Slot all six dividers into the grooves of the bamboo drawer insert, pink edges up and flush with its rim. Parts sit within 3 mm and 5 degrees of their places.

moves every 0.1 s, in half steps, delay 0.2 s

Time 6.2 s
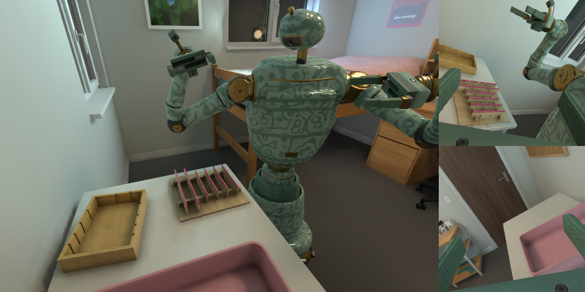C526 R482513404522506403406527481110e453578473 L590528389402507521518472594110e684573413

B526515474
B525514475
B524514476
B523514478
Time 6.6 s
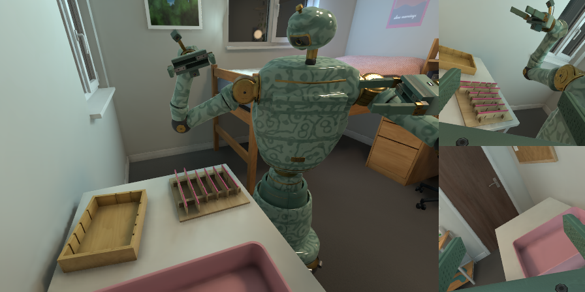C526 R481513401514507401404527488110e457578471 L588528378404507528525472593110e684573394

B521513479
B520512480
B519511481
B518510482
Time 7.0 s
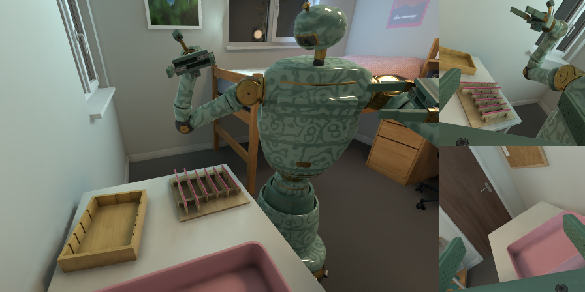C526 R480513398508506401404527494110e462578470 L585528368406507534531472591110e683573378

B517510483
B515509485
B514508486
B513508488
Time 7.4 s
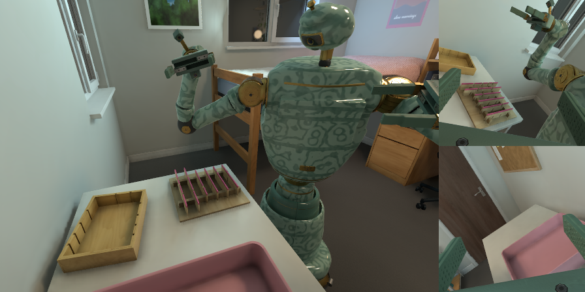C526 R480513396503507400404527499110e464578469 L583528361408507539536472589110e680573366

B511507489
B509506490
B508505491
L500498502 B507504493
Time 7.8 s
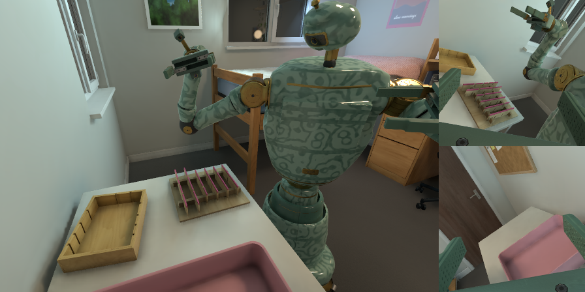C526 R479513394499507400404527502110e466578468 L581529356410507542539472588110e679573358

B506503495
B504503496
B503502497
hold
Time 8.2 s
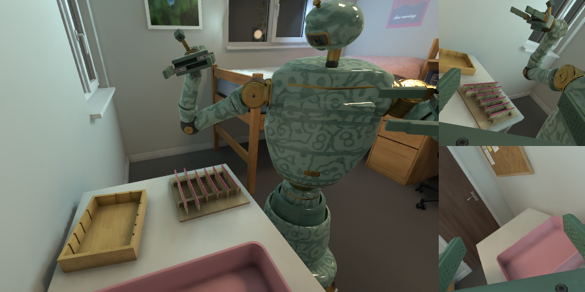C526 R479513393498507400404527504110e467578467 L580528353410507544540472587110e678573354

hold
hold
hold
hold
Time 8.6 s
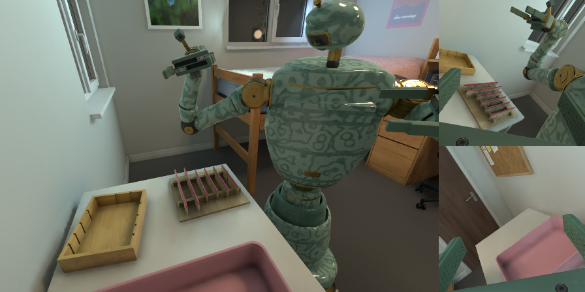C526 R479513394497506400404527504110e468578467 L580528353410507544540472587110e678573353

hold
R500500500
R500506496504500494500
R499518486515500485500
R495534476526502472500
R494552468536506460500
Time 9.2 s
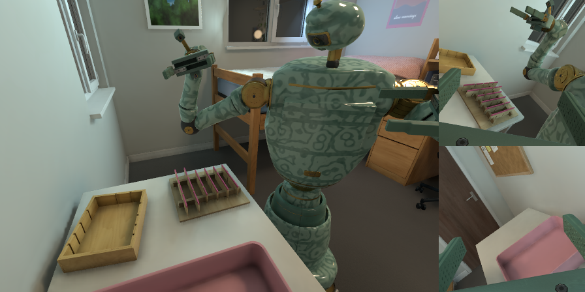C526 R479514392498511401405531506110e467576468 L580528353410507544540472587110e678573353

R492570463547512451500e481444521
R490588461558522443500e479428523
R488604465566534438500e477418513
R485618475572546438500e478412499
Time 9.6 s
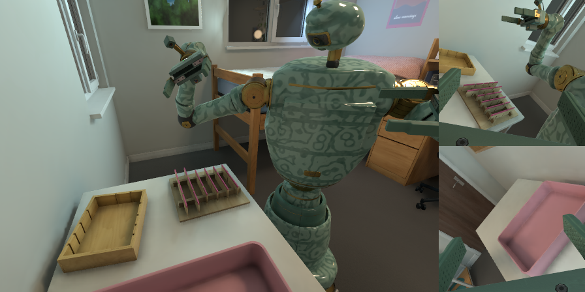C526 R477529384499544410423557529110e463565471 L580528353410507544540472587110e678573353

R485630489578560441500
R484634505581574449500
R481632523583586461500
R478624539581594479500
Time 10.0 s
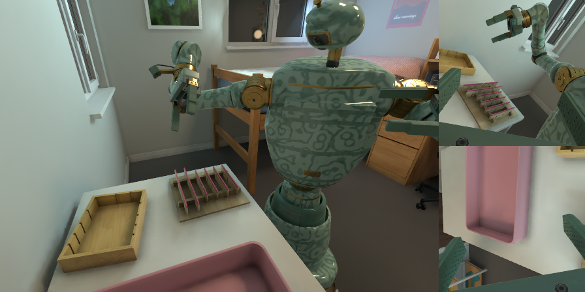C526 R474553381498582442465554577110e459546469 L580528353410507544540472587110e678573353

R477612553578598495500e492422433
R478596561571596512500
R478580563565590526500
R478560563556580535500
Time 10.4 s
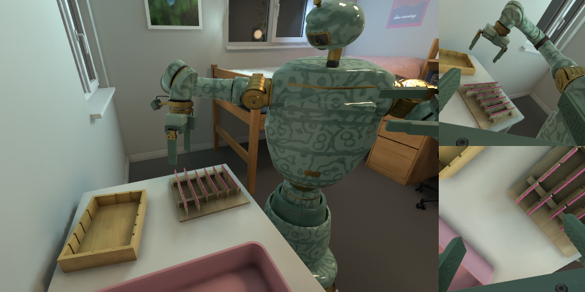C526 R469579389490599503535501594110e457530456 L580528353410507544540472587110e678573353

R480546559548568541500
R483534549539556544500
R486522539530544542500
R490514529520532533500
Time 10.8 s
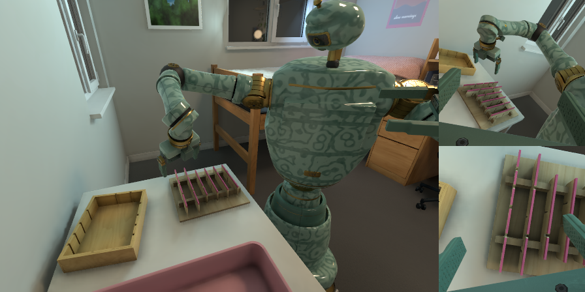C526 R465592402480584550582486556110e459523440 L580528353410507544540472587110e678573353

R493508520513520523500
R495504512507508512500
hold
R502498502500500500500
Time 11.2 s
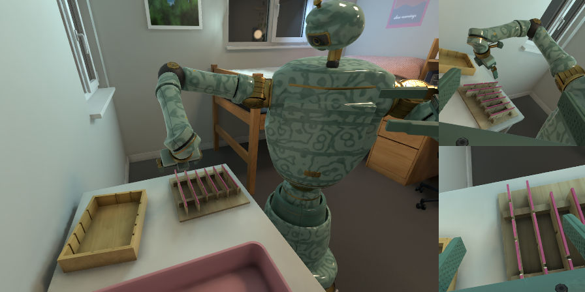C526 R463595408475571566593500536110e460523434 L580528353410507544540472587110e678573353

R502498500
hold
R500500500500500500460
R500500500500500500460
R500498502500500500460
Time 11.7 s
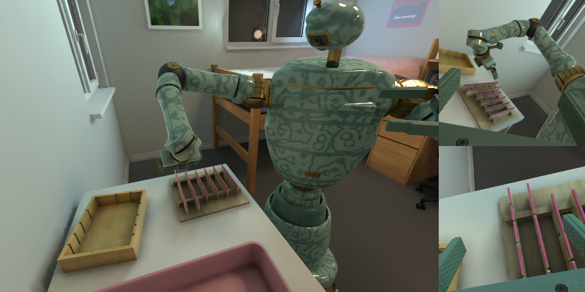C526 R463595408475571566593500536105e460523434 L580528353410507544540472587110e678573353

R500498502500500500460
R500500500500500500461
R502500500
R500510500
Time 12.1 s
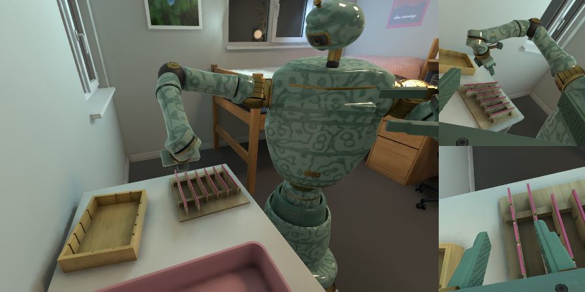C526 R462595408475571566593500536026e460523434 L580528353410507544540472587110e678573353

R498540500
R498566500
R496576500500502500500e502532472
R498572498e504526472
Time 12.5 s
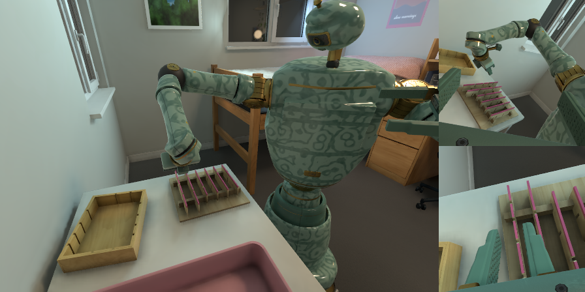C526 R462603408475570567593500536026e460527431 L580528353410507544540472587110e678573353

R500562500e506520472
R500550500e505514478
R500538500e505508482
R500524500e505504486
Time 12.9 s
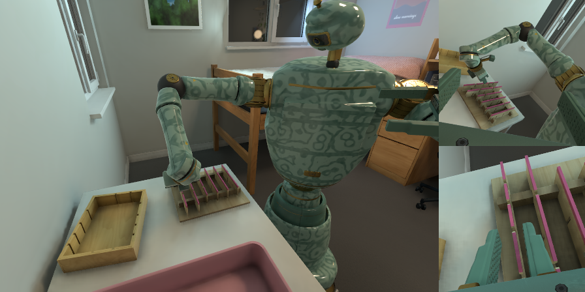C526 R462616407475570567594500535026e461532425 L580528353410507544540472587110e678573353

R500510502
R502502502498500498500
hold
R500498500500500500474
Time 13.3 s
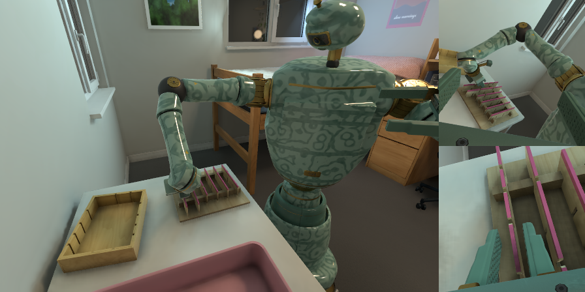C526 R462620407475570567594500535026e462533423 L580528353410507544540472587110e678573353

R500498500
hold
hold
hold
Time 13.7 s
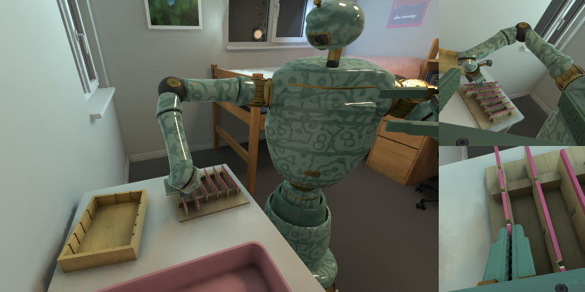C526 R462620407475571566594500535003e462533423 L580528353410507544540472587110e678573353

hold
hold
hold
hold
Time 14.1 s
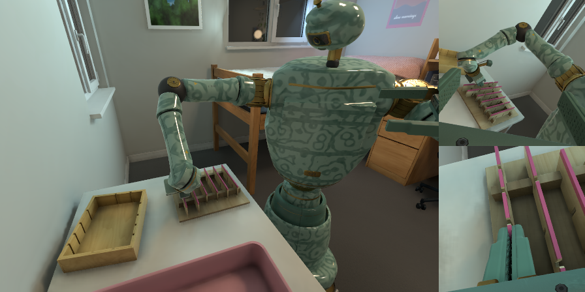C526 R462620407475571566594500535003e462533423 L580528353410507544540472587110e678573353

hold
R500482502
R500466502
R502452500
R500440500500498500500
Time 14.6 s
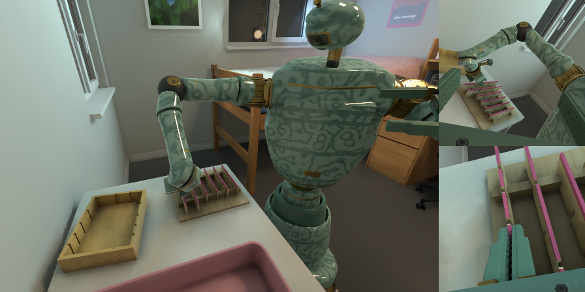C526 R462616407475571566594500535003e461530424 L580528353410507544540472587110e678573353

R492430498500490500500
R482424493500480500500
R471432486502464502500
R461444480502450502500
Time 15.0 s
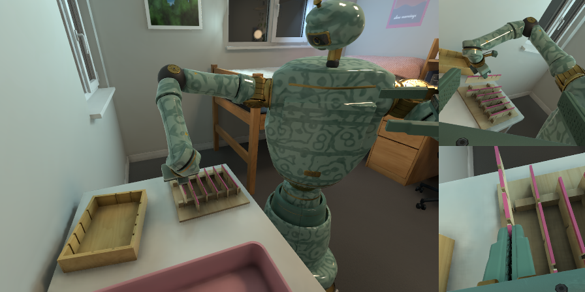C526 R460603406471572563591500542003e462521429 L580528353410507544540472587110e678573353

R455454475500442500500e507464522
R455458475500442500500
R457464475500442502500
R460466473500442502500
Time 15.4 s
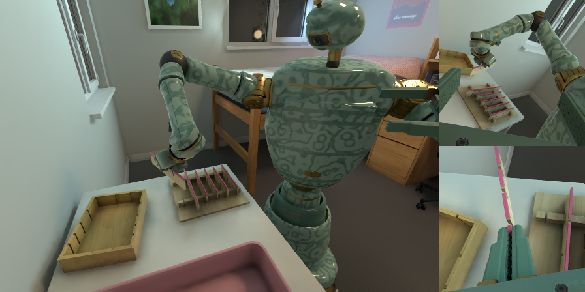C526 R450591401446571545563500578003e463512434 L580528353410507544540472587110e678573353

R460470473500442500500
R460472473500442500500
R462476474498444502500
R464480472498444502500
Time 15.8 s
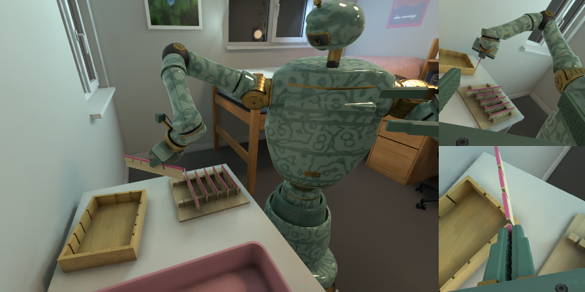C526 R442585396433571521530499596003e464508444 L580528353410507544541472587110e678573353

R464484470500442500500
R466488470500442500500
R468494472498442500500
R468498472498442500500
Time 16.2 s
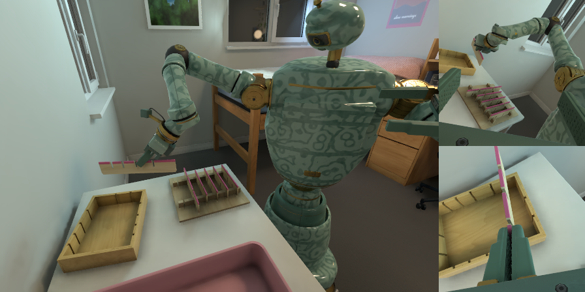C526 R434582389430571491487500599003e462511459 L580528353410507544540472587110e678573353

R470502472498442500500e509502547
R470506472498444502500e510494535
R470510472498442500500
R472516474500442500500
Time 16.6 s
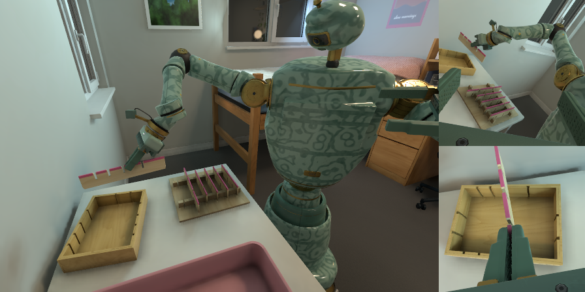C526 R427583383440571462447500585003e464513469 L580528353410507544540472587110e678573353

R473520476500444500500
R475524478498446498500
R479518483498456498500
R483512487498470500500e498488470
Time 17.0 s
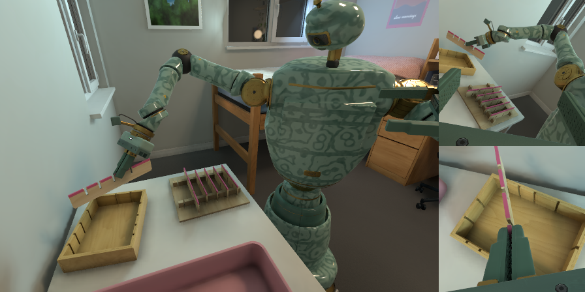C526 R421588378464571440415500552003e464512469 L580528353410507544540472587110e678573353

R485508491498478502500e490524497
R486508493498478502500e484560525
R489510491500476502500
R487518487500468500500
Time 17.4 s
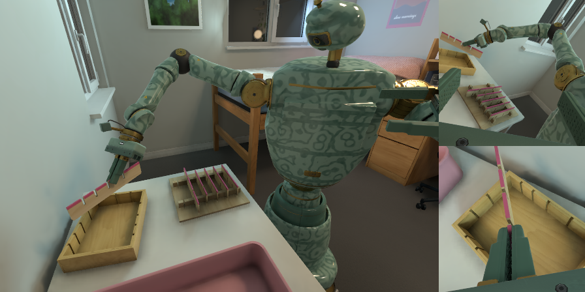C526 R418590376473571435408500538003e462517468 L580528353410507544540472587110e678573353

R483526485500458500500
R479534481500450502500
R475540478500444504500
R477544483498448504500
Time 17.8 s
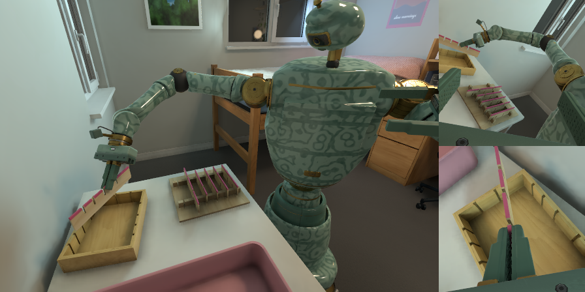C526 R413597372496571430400500505003e458536468 L580528353410507544540472587110e678573353

R485544489498462502500
R490534495500478502500
R496516500502490502500
hold
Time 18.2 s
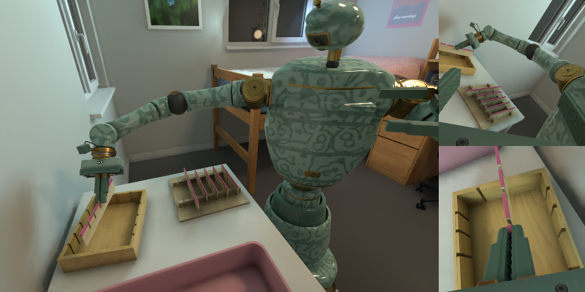C526 R411605370514570430402500481003e457553455 L580528353410507544540472587110e678573353

R500498502500500500500
R500498502
hold
R500500502
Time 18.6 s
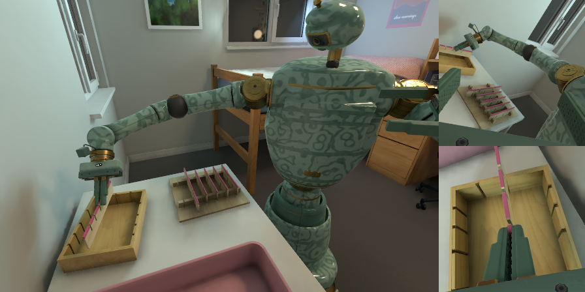C526 R411606370514570430402500480003e457554454 L580528353410507544540472587110e678573353

R502504504
R504508506
R504510506500502500500
R504508504
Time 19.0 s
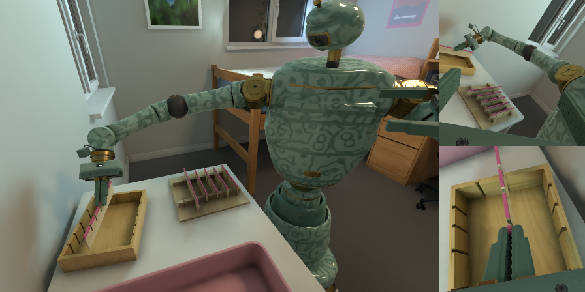C526 R411607371514570430402500480003e457554455 L580528353410507544540472587110e678573353

R502510502
R500510500
R500512500
R500510500
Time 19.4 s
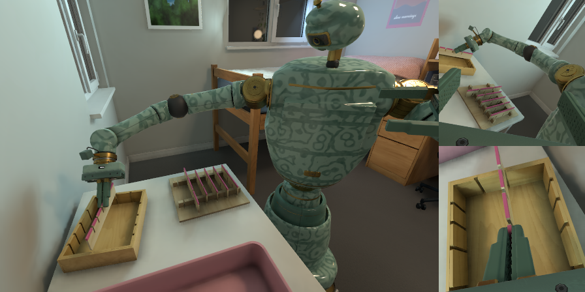C526 R411609371513570430402500481003e458554455 L580528353410507544540472587110e678573353

R500510500
R500510502
R500510502
R502510500
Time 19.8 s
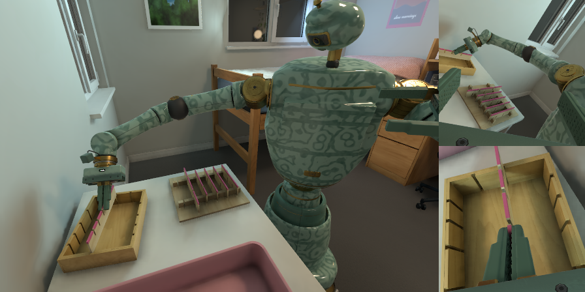C526 R411612371513570430402500481003e458556454 L580528353410507544540472587110e678573353

R502510500
R500510500
R500510500
R500510500
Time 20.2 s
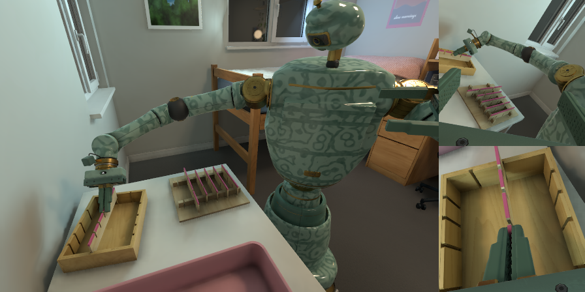C526 R411614371513570430402500481003e458557454 L580528353410507544540472587110e678573353

R500512500
R500510500
R502510500
R502510500
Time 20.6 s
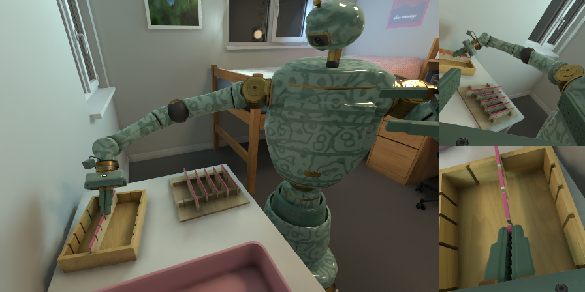C526 R411617371513570430402500481003e458558453 L580528353410507544540472587110e678573353

R500510500
R500510500
R500510500
R500510500
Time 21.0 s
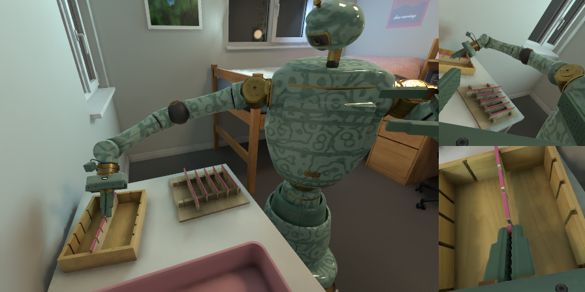C526 R411619371513570430402500481003e459560452 L580528353410507544540472587110e678573353

R502510500
R502510500
R500512500
R500514500
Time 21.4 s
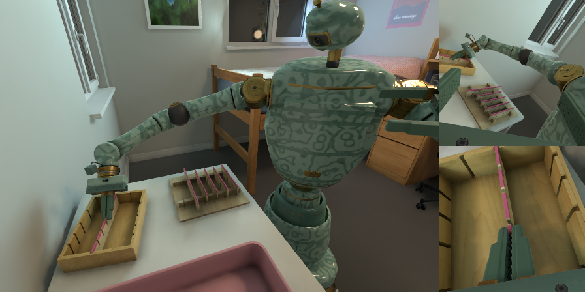C526 R411621371513571431402500481003e459561451 L580528353410507544540472587110e678573353

R500500500
hold
hold
hold
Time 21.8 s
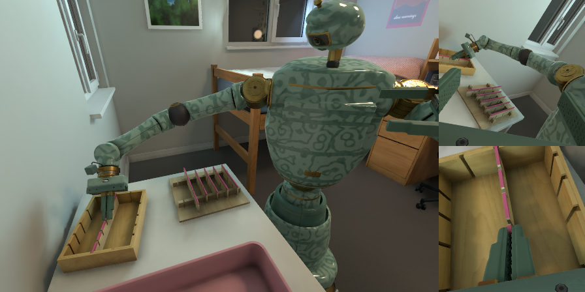C526 R411621371513571430402500481003e459561451 L580528353410507544540472587110e678573353

hold
hold
R500500502500500500523
hold
hold
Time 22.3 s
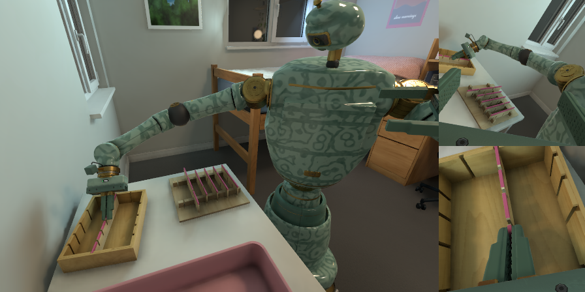C526 R411621371513571430402500481018e459561451 L580528353410507544540472587110e678573353

hold
R500494500
R500478500
R502458502
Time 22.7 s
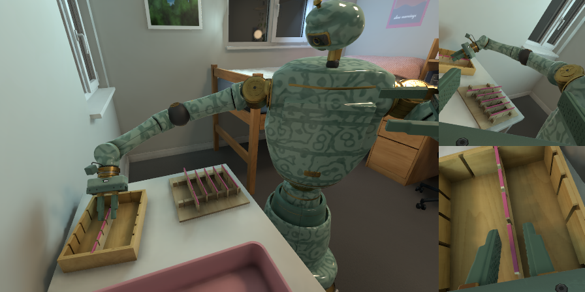C526 R411621371513571430402500481026e459561451 L580528353410507544540472587110e678573353

R508444506500510500500
R513442513500522500500
R525458522500538500500
R534480528500550498500
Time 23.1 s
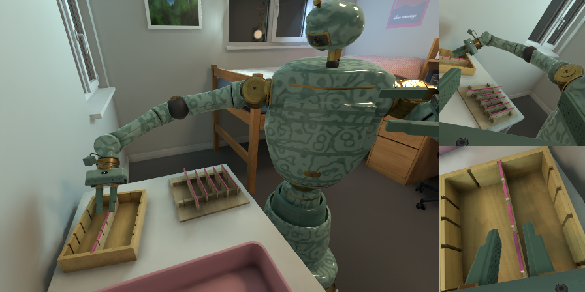C526 R412610372507571430401499489026e457551460 L580528353410507544541472587110e678573353

R536494532500552498500
R528496530500548500500
R524494528500544498500
R529494522498540498500
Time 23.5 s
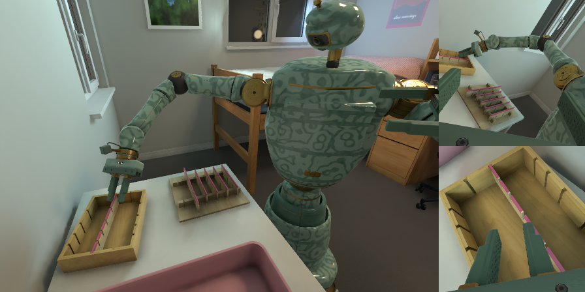C526 R418608378481571432403499525026e459528467 L580528353410507544541472587110e678573353

R529498520498538498500
R529498524500542500500
R530496532502550500500
R534496538502556500500
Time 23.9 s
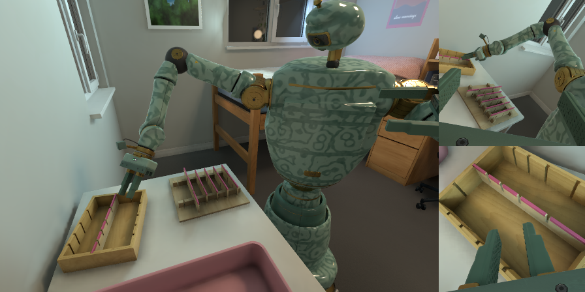C526 R425607383463570439415501553026e464507451 L580528353410507544540472587110e678573353

R536496540502558500500
R537496542502558500500e525478447
R537496542500558500500e509494481
R539496542500558500500e496506498
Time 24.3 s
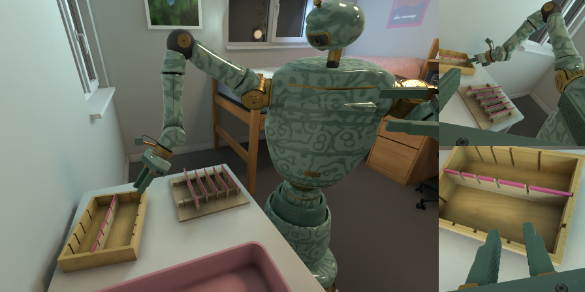C526 R433606390442571460444500583026e471498434 L580528353410507544540472587110e678573353

R541494543502558500500e490512507
R541494543502558500500e486522507
R542496541502558500500e486524497
R543496543500560500500e493518482
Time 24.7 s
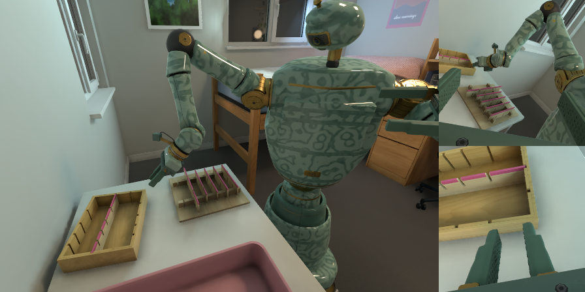C526 R441605399430571488483500599026e469500435 L580528353410507544540472587110e678573353

R543496543500560500500e502512470
R547494543500560500500e504510472
R548494541500558500500e499512482
R548494541500558500500e503508478
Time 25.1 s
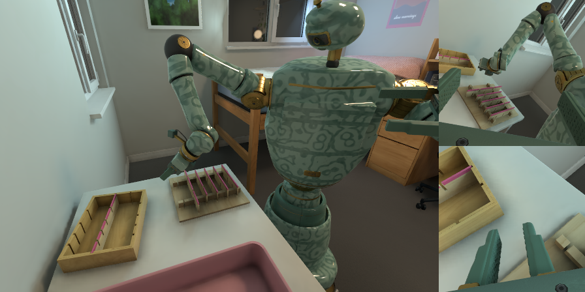C526 R451604408432571518526500597026e469503430 L580528353410507544540472587110e678573353

R550496539500558500500e501508482
R552496539500560500500e503506484
R552496539500560500500e496510498
R552498537500560500500e496508500
